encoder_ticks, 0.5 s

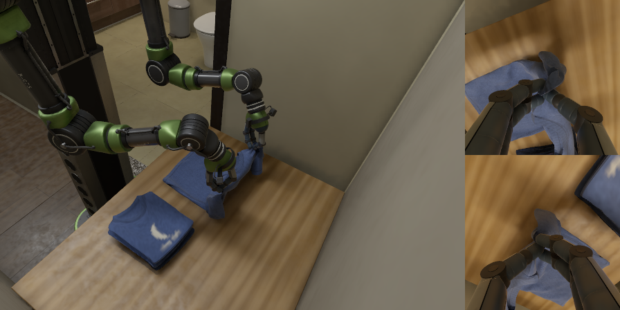R joints -23 6 102 9 -67 164, 534 -17 159, 5 0 -100, -79 -61 -4, 0, tips 0 -7 144, 12 0 146, -12 1 146. L joints 2 1 109 18 -71 153, 535 206 160, 5 0 -100, 91 -41 4, 0, tips 0 8 146, 12 -4 147, -12 -4 146. Torso joints 732. Base. Camera 800 -507 903, -30 61 -73, 85 52 9
1790,2122,3212,2151,1284,3916,0,0,-7,144,12,0,146,-12,1,146,2072,2059,3288,2250,1238,3791,0,0,8,146,12,-4,147,-12,-4,146,732,0,0,2048

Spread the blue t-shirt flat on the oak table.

1810,2170,3073,2147,1387,3911,0,0,24,123,12,-26,130,-12,-24,130,2060,2115,3146,2231,1337,3808,0,0,-27,121,12,24,130,-12,22,130,732,0,0,2048
